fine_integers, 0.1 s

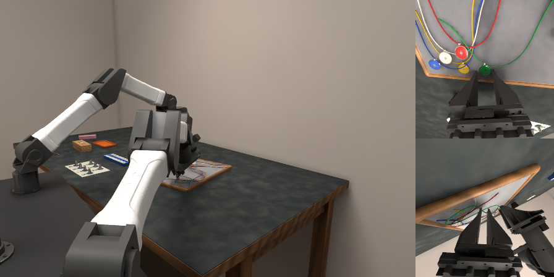R 501 233 30, 49 58 -65, -28 81 52, 12. L 575 345 25, 6 9 -99, -88 -46 -9, 31. Camera -28 -618 394, 60 77 -23, 79 -61 1
50078,23305,3009,-1542,24204,8093,1201,57535,34492,2479,-25926,15744,-64,3103

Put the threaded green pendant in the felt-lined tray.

49998,23212,2698,-1544,24250,8059,1500,57415,34474,2509,-25950,15763,-11,3899
